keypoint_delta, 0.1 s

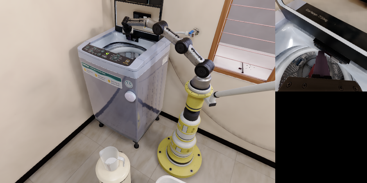R -76 602 1397, 4 79 61, 100 0 -6, 0. Camera 1574, 0 65 76, 100 1 0

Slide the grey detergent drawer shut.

R500500501501500500501500500
